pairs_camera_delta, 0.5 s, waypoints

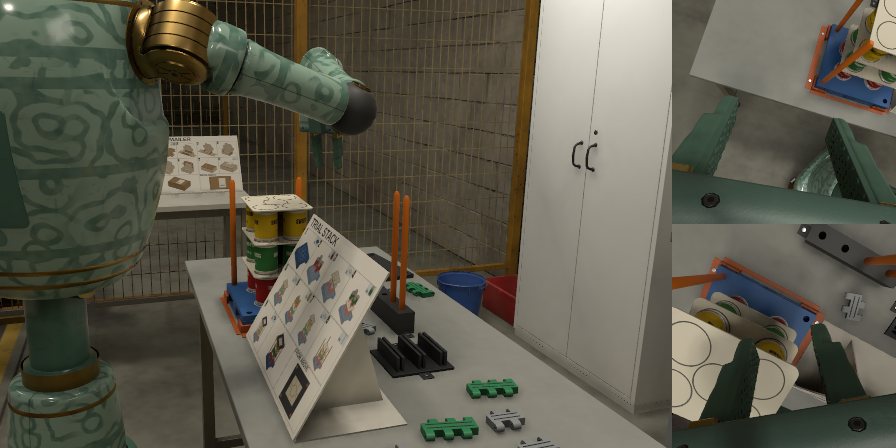R -17 -139 1456, 7 93 36, 85 13 -51, 40. L -465 -294 1550, 50 76 41, 39 22 -89, 66. Base. Camera 563, 1 -97 -23

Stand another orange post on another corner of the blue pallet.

R: position x=+159 y=+18 z=-45 rotation rx=-0.5 ry=-1.7 rz=-0.3 | L: position x=+0 y=+0 z=+0 | base forward=+0 left=+0 turn_left=+0.0
